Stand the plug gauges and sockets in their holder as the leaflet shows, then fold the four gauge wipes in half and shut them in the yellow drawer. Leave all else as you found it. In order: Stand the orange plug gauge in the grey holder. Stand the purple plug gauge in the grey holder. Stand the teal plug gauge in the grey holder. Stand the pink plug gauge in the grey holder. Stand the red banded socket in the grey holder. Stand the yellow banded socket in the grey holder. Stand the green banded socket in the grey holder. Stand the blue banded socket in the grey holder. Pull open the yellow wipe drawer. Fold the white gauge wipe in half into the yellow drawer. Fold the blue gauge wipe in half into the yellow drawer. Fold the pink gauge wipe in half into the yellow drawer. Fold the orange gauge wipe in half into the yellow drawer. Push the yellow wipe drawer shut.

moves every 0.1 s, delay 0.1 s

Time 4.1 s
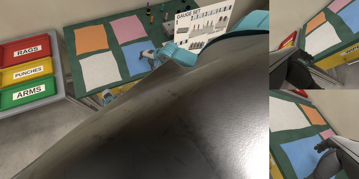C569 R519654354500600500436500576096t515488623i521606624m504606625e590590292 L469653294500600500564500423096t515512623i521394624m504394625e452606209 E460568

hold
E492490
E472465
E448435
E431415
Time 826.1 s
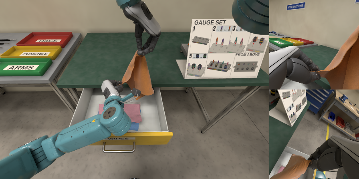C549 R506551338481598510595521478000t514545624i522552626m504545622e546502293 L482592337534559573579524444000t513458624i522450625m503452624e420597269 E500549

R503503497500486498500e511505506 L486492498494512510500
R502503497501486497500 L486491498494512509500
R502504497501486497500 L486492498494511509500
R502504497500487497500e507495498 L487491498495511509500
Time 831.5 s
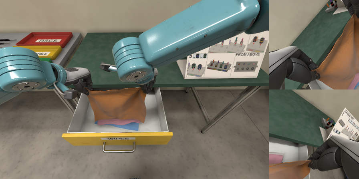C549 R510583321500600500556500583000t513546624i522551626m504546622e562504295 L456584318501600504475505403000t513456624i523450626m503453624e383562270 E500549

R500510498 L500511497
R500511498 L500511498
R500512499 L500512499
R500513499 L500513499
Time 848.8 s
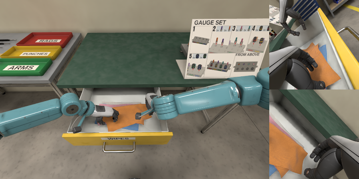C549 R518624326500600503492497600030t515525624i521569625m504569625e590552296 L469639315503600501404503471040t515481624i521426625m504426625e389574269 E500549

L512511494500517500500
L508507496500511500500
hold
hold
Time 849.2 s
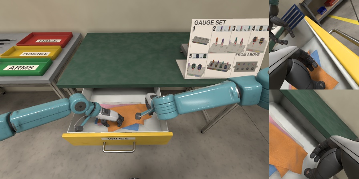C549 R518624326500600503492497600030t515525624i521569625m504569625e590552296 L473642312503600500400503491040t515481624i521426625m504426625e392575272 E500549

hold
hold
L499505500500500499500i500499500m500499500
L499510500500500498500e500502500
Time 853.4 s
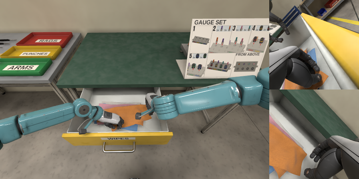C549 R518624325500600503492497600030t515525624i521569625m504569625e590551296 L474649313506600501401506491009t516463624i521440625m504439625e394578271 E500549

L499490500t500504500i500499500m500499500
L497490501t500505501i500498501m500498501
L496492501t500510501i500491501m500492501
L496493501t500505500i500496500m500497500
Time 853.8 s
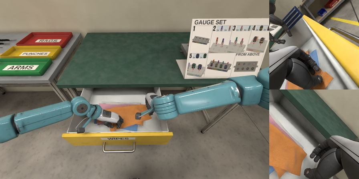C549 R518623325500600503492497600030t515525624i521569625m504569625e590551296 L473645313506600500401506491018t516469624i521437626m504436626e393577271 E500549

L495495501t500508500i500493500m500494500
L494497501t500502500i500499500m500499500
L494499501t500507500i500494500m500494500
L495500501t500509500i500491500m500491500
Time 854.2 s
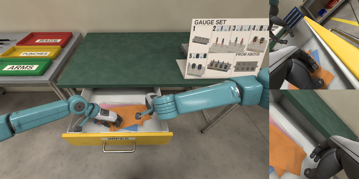C549 R518623325500600503492497600030t515525624i521569625m504569625e590551296 L471643313506600501401506491030t515475624i521431626m504431626e391575271 E500549

L496500501
hold
hold
hold
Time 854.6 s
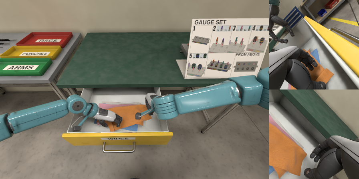C549 R518624325500600503492497600030t515525624i521569625m504569625e590551296 L470643313506600500401506491046t515483624i521423626m504423626e391575270 E500549

hold
L500507499500498498500t500499500i500501500m500501500
L501513498501496496500
L500512497
L500508499500499499500
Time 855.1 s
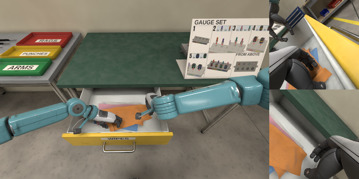C549 R518624325500600503492497600030t515525624i521569625m504569625e590551296 L470647313509600501401510487044t515482624i521423626m504424626e391577268 E500549

L500507500
L500507500
hold
L500504499
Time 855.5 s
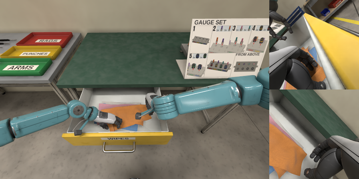C549 R518624326500600503492497600030t515525624i521569625m504569625e590551296 L470649313509600501401509487044t516482624i521424626m504424626e391578268 E500549

Lt499501501
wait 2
L499504499t499498500i500502500m500502500
L498504499t500493499i500506499m500504499
L498504499t500485497i499510498m500506498
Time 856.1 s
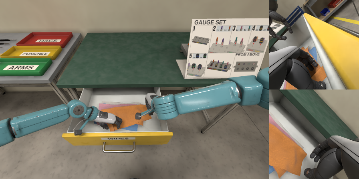C549 R518624325500600503492497600030t515525624i521569625m504569625e590551296 L470648313509600501401509487042t516481624i521425626m504425626e391578268 E500549

L498504498t501478495i499514497m500508498
L499503499t501477494i499514497m500508498
L499501499t501487496i500509498m500507499
Lt500498500i500503500m500505500
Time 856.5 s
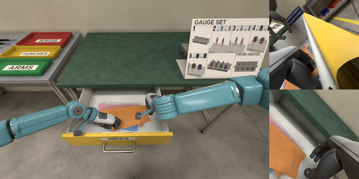C549 R518623325500600503492497600030t515525624i521569625m504569625e590551296 L469649313509600501401509487007t517459619i520441622m504433623e391578267 E500549

L499500500t499505503i500498502m500502501
Lt499507503i500497502
Lt499506502m500500501
L500501500t499508502i501496501m500498501
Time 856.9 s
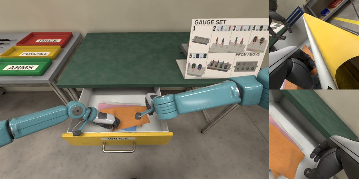C549 R518623325500600503492497600030t515525624i521569625m504569625e590551296 L469649313510600501401510487011t516463622i520439624m504436624e391578267 E500549

L501501500t499510502i501494501m500496501
Lt500509502i500494501m500496501
Lt500509502m500496501
Lt500509502i500498500m500497501
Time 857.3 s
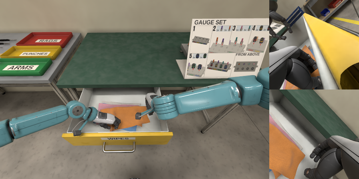C549 R518623325500600503492497600030t515525624i521569625m504569625e590551296 L469649313510600501401510487021t515469623i521433625m504433625e391578268 E500549

Lt500505501i500501500m500501500
Lt500502501i500501500m500500501
L500503499t500496499i500504499m500502499
L501503499t501488497i500508498m500503499
Lt502480493i500513496m500507497
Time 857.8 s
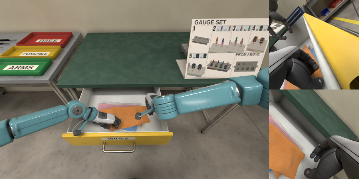C549 R518624325500600503492497600030t515525624i521569625m504569625e590551296 L469649313509600501401509487021t515469623i521435625m504433625e391578268 E500549

L502502500t502477491i499514495m500508497
Lt501485494
L501500500t501489496i500508497m500504499
Lt501491497i500507498m500503500
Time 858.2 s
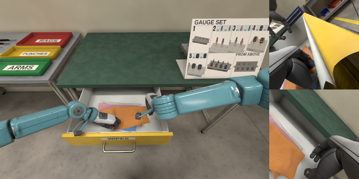C549 R518623325500600503492497600030t515525624i521569625m504569625e590551296 L470649313510600501401510487002t516457620i520442623m504439623e391578268 E500549

Lt501493498i500507498
Lt500495499i500506499
Lm500503500
Lt500492498i500508498
Lt501488496i499510497m500505499
Lt501483493i499514495m501507498
Lt501482491i499515494m501508497
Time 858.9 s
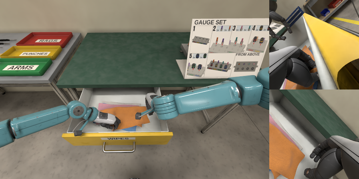C549 R518623325500600503492497600030t515525624i521569625m504569625e590551296 L470649313510600501401510487001t517457622i521442624m504441624e391578268 E500549

Lt502481491
L499500500i499516493
hold
L500500500t501481491m500507498
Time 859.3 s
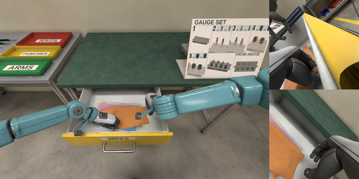C549 R518624325500600503492497600030t515525624i521569625m504569625e590551296 L470649313510600501401510487000t517456622i521442624m505443623e391578268 E500549

Lm500506498
L500499500
Lt501480491i499517494
hold
Li499518493m500505498
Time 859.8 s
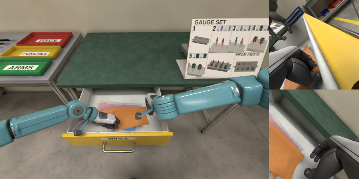C549 R518623325500600503492497600030t515525624i521569625m504569625e590551296 L470649312510600501401510487000t517457622i521442625m504444623e391578268 E500549

Lt501479490m500506497
hold
Lm500506498
L500499500t501479490i498518492
L500496501
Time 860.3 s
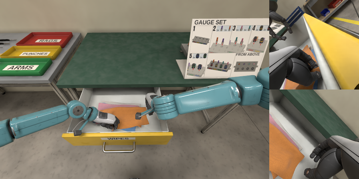C549 R518623325500600503492497600030t515525624i521569625m504569625e590551296 L470649313510600501401510487000t518456622i522442625m504446623e391578268 E500549

L500493502i498519492
L500490503
L499488503
L498486504t501478490
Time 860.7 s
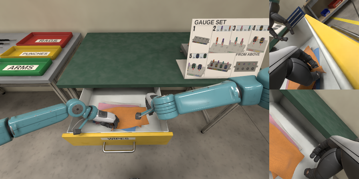C549 R518624325500600503492497600030t515525624i521569625m504569625e590551296 L470645313510600501401510487000t518456622i523442625m504448623e390577268 E500549

L498486505
L499491504
Li497520492m501504498
Lt500478489
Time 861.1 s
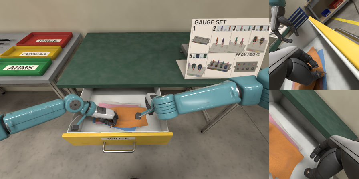C549 R518624325500600503492497600030t515525624i521569625m504569625e590551296 L469641315510600501401510487000t518456623i523441626m504448623e389575269 E500549

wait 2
L498498501500501500500
L494494503500502501500e497493502
L491491504500503501500e496490503
L491490505500503501500
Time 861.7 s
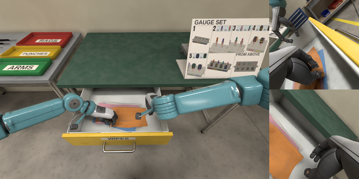C549 R518624325500600503492497600030t515525624i521569625m504569625e590551296 L468639316509600501401509489000t518456623i523442626m505448623e389573270 E500549

L491490505500503501500
L490490505500503502500
L491491505499503502500
L493493507500503501500
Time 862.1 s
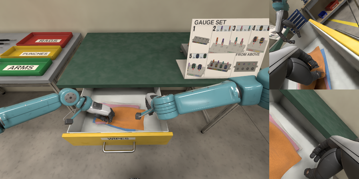C549 R518624325500600503492497600030t515525624i521569625m504569625e590551296 L464635317507600501400507493000t518456623i523442626m505448623e388570270 E500549

L494494508500504501500
L493494508500504501500
L493494508500504501500
L493494508500503501500
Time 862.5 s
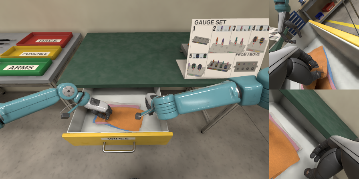C549 R518624325500600503492497600030t515525624i521569625m504569625e590551296 L461633321506600500400506499000t518456623i523441626m505448623e388569272 E500549

L494494508500503501500
L493494508500504501500
L494496509500504501500
L495498511500504501500
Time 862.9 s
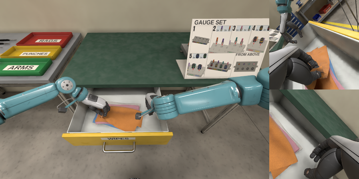C549 R518624325500600503492497600030t515525624i521569625m504569625e590551296 L458630324505600500400505504000t518456623i523441626m505448623e390568274 E500549

L497500513500505501500
L497500514500505501500
L497500511500503501500
hold
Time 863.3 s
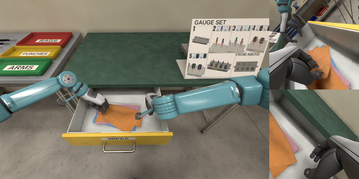C549 R518624325500600503492497600030t515525624i521569625m504569625e590551296 L456630329503600499401503510000t518456623i523441626m505448623e393568278 E500549

hold
hold
L500501500500501500500
L497504499500502499500
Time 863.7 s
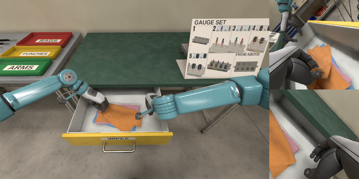C549 R518624325500600503492497600030t515525624i521569625m504569625e590551296 L456630330503600499401503511000t518456623i523441626m505448623e394568278 E500549

L494508498500503497500
L491510497500503497500
L492510497500503497500
L494509497499502497500
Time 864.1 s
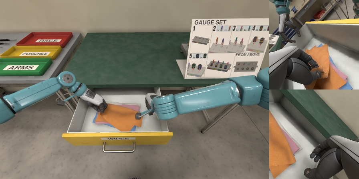C549 R518624325500600503492497600030t515525624i521569625m504569625e590551296 L453634329507600499401507515000t518456623i523441626m505448623e394570277 E500549

L497509497
L498508497500500498500
L498508497500500498500
L498508497
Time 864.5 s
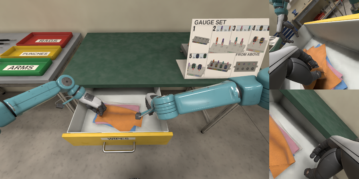C549 R518624325500600503492497600030t515525624i521569625m504569625e590551296 L452637328510599499402510516000t518456623i523441626m505448623e394572275 E500549

L499508497499500499500
L500508497
L501507497500499499500
L502507497
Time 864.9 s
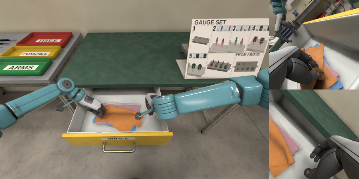C549 R518624325500600503492497600030t515525624i521569625m504569625e590551296 L452640326512599498402512515000t518456623i523441626m505448623e394574274 E500549

L502507497500499500500
L505505497500499500500
L507502497500499500500
L507501498500499500500
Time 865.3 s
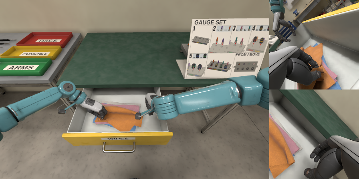C549 R518624325500600503492497600030t515525624i521569625m504569625e590551296 L454642325512599498402512514000t518456623i523441626m505448623e394575274 E500549

L506501498500499500500
L504501499500499500500
hold
hold
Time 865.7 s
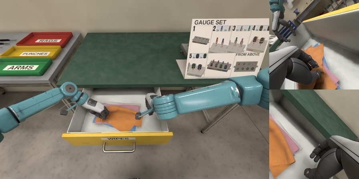C549 R518624325500600503492497600030t515525624i521569625m504569625e590551296 L456643325512599498402512513000t518456623i523441626m505448623e394576274 E500549

hold
hold
R502491501 L502491500500499501500e496492502
R504481502 L504482500500498502500
R505475502 L504477501501498503500
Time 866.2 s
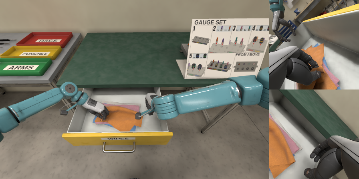C549 R519621326500600503492497600030t515525624i521569625m504569625e591549296 L456640325511599498401511512000t518456623i523441626m505448623e393573274 E500549

R505476502 L504478500501498503500
R506476503 L504477501500497503500
R506477503500500501500t500497500i500502500m500503500e509484497 L506476501500497502500
R509477502503504505500e513488494 L510472502500497502500
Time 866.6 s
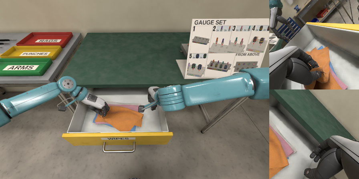C549 R521611327500600503492497600030t515525624i521569625m504569625e595543295 L458631325507600499401507508000t518456623i523441626m505448623e391569275 E500549

R512478501506508510500i500502500e520495489 L514467503500497501500
R514480501508511513500 L517465503500496501500
R514480501508511513500 L518464502500496501500
R513480500508511512500 L518464502500496501500
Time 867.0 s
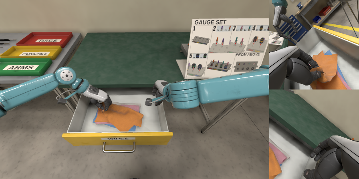C549 R525602328486598513505488599035t515522624i521572625m504572625e604542290 L464617326505600500400505503000t518456623i523441626m505448623e391563278 E500549

R514480500508511512500 L518464503500496501500e505483512
R514480501508511513500 L518465503500496502500
R512482501507511513500 L517465503500496501500
R507491499507510512500 L514468504499496501500
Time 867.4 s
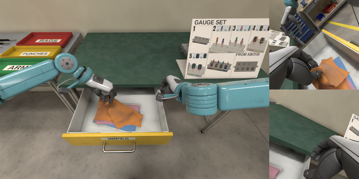C549 R531593328472592527524480595035t515522624i521572625m504572625e611544284 L471602327502600500400502497000t518456623i523441626m505448623e393557283 E500549

R501499497507509511500 L511472505499497500500
R498504496507509511500e497514500 L509474505500497500500
R497504496507509511500 L509475505500497500500
R497505496506509511500 L509474506500497501500
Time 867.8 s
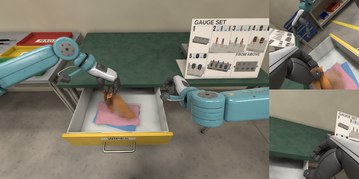C549 R531592328462583540540476589035t515522624i521572625m504572625e611550283 L476590329502600500400502492000t518456623i523442626m505448623e396552287 E500549

R498505496506509510500 L509474506500497501500
R498505496507509510500 L509474506500496500500
R497504496507510511500 L509474506500496500500
R497504496506510511500 L509474505500497500500e509483508
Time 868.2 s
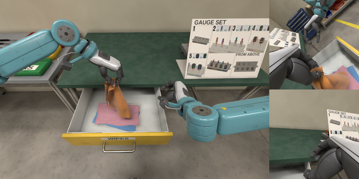C549 R530594327456572553555475580035t515522624i521572625m504572625e608558283 L479580332501600500401501487000t518456623i523442626m505448623e400547290 E500549

R497505496506509511500 L509474505500497501500
R497505496507509510500e490528495 L509475506500497501500
R496505496507509510500e489534491 L509475506501497500500
R492506496507509511500e483536491 L508475508500497500500
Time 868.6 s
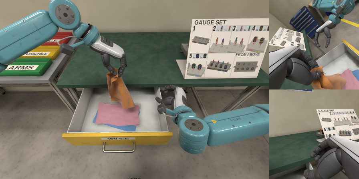C549 R528595325453560565569478569035t515522624i521572625m504572625e604569281 L483569334500600500401500483000t518456623i523442626m505448623e404540293 E500549

R486506495507509511500e477536493 L506476511500497500500
R483506495507510511500e472537492 L506476512
R483507495507510511500e471536489 L506477512500498500500
R483507495507509511500e471533487 L506476512501497500500
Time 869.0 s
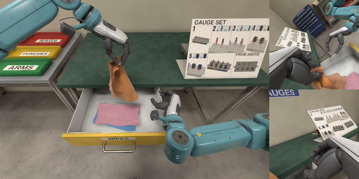C549 R523597324455546577580484557035t515522624i521572625m504572625e593584277 L486559338500600500402500480000t518456623i523442626m505448623e409534296 E500549

R483507495507509511500e471531485 L506477512501497500500
R483506495507509511500e470529483 L506477512500498500500
R482506494507509511500e469527482 L506477512500498500500
R483506495507509511500e468525480 L506477512500497500500
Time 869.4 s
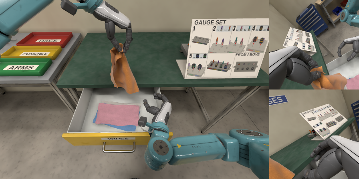C549 R516599322459531586589492545035t515522624i521572625m504572625e581597271 L488549343500600499403500476000t518456623i523442626m505448623e416528298 E500549

R484506495506509510500e470521480 L505478511
R490504497504506506500e481512487 L503486507
R496502499 L502495502501499500500
hold
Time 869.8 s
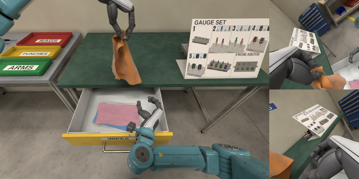C549 R511601321466520592594500535035t515522624i521572625m504572625e573602265 L490542347500600499404500474000t518456623i523442626m505448623e420524299 E500549

L500500500
Li497520491
hold
hold
